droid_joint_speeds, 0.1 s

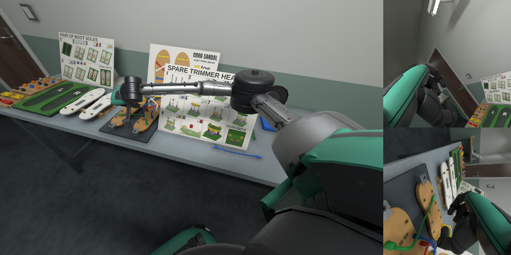R joints 93 30 -94 88 38 -51 9, 668 -66 109, 56 -39 -74, 58 81 1, 15, tips 18 26 106, 18 68 108, 6 44 74, -10 40 66, -21 39 59. L joints 100 46 -26 115 44 -96 36, 476 231 586, 76 0 -66, -66 0 -76, 15, tips 17 -25 107, 17 -68 108, 7 -43 75, -10 -40 66, -21 -39 60. Torso joints 249. Base. Head -30 38. Camera 126 -44 455, 60 -40 -70, -50 -86 6

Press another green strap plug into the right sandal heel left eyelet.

[-0.03, -0.17, 0.02, -0.21, -0.05, -0.16, 0.64, 0.84, 0.000, 0.000, 0.000, 0.000, 0.000, 0.000, 0.000, 0.000, 0.000, 0.000, 0.000, 0.000, 0.000, 0.000, 0.000, -0.04, 0.02, 0.01, 0.02, 0.00, 0.01, 0.01, 0.84, 0.000, 0.000, 0.000, 0.000, 0.000, 0.000, 0.000, 0.000, 0.000, 0.000, 0.000, 0.000, 0.000, 0.000, 0.000, 0.007, 0.000, 0.000, 0.00, 0.00, 0.00]
